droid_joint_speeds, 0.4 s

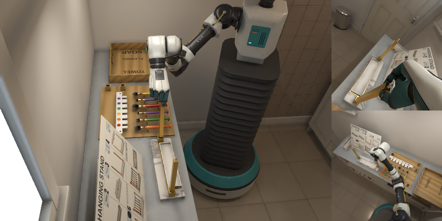R joints 46 33 100 49 -104 -9, 552 -355 258, 2 2 -100, 92 39 2, 3, tips 16 36 124, 16 62 125, 7 45 63, -10 43 56, -22 42 51. Torso joints 345. Base. Camera 1408 -177 1016, -72 -14 -68, -24 97 6

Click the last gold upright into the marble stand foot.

[-0.01, 0.00, 0.00, 0.00, 0.01, 0.00, 1.00, 0.000, 0.000, 0.000, 0.000, 0.000, 0.000, 0.000, 0.000, 0.000, 0.000, 0.000, 0.000, 0.000, 0.000, 0.000, 0.000, 0.000, 0.000, 0.000]
